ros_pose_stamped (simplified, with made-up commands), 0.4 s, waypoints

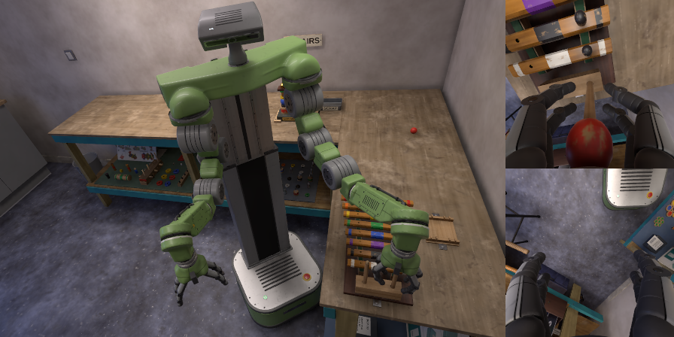R 387 -361 101, 0 0 -100, 0 100 0, 126, tips 18 -74 147, 18 74 147, -18 74 147, -18 -74 147. L 633 163 98, -1 0 -100, 81 59 -1, 42, tips 19 29 147, 18 -29 147, -18 -29 147, -18 29 147. Base. Camera 963 -277 955, -75 21 -62, 38 91 -15
right_pose: {position: {x: 0.3873, y: -0.3613, z: 0.1014}, orientation: {x: 0.000, y: -1.000, z: 0.000, w: 0.001}}
right_gripper: {position: 0.1261}
right_thumb: {thumb_x: 0.0184, thumb_y: -0.0738, thumb_z: 0.1467}
right_index: {index_x: 0.0184, index_y: 0.0737, index_z: 0.1467}
right_middle: {middle_x: -0.0184, middle_y: 0.0737, middle_z: 0.1467}
right_ring: {ring_x: -0.0184, ring_y: -0.0737, ring_z: 0.1467}
left_pose: {position: {x: 0.6335, y: 0.1632, z: 0.0981}, orientation: {x: -0.451, y: -0.892, z: 0.001, w: 0.004}}
left_gripper: {position: 0.0422}
left_thumb: {thumb_x: 0.0185, thumb_y: 0.0293, thumb_z: 0.1469}
left_index: {index_x: 0.0184, index_y: -0.0289, index_z: 0.1467}
left_middle: {middle_x: -0.0184, middle_y: -0.0285, middle_z: 0.1466}
left_ring: {ring_x: -0.0184, ring_y: 0.0290, ring_z: 0.1467}
base: {forward: 0.0000, left: 0.0000, turn_left: 0.000}

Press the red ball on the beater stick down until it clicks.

right_pose: {position: {x: 0.3866, y: -0.3616, z: 0.1016}, orientation: {x: 0.000, y: -1.000, z: 0.000, w: 0.000}}
left_pose: {position: {x: 0.6322, y: 0.1622, z: 0.0766}, orientation: {x: -0.451, y: -0.892, z: 0.001, w: 0.003}}
left_thumb: {thumb_x: 0.0185, thumb_y: 0.0299, thumb_z: 0.1468}
left_index: {index_x: 0.0184, index_y: -0.0284, index_z: 0.1466}
left_middle: {middle_x: -0.0184, middle_y: -0.0278, middle_z: 0.1460}
left_ring: {ring_x: -0.0184, ring_y: 0.0288, ring_z: 0.1467}
base: {forward: 0.0000, left: 0.0001, turn_left: 0.000}
